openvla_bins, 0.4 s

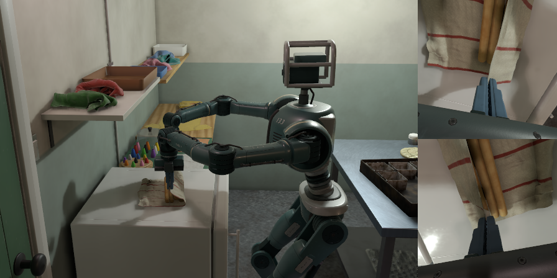R -160 117 1816, -1 95 31, -100 1 -4, 2. L -152 184 1607, 1 95 33, 100 -1 2, 2. Base. Camera 773, 0 -95 -32

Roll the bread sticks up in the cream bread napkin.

119 134 130 127 126 130 2 119 134 129 128 127 131 3 128 128 128
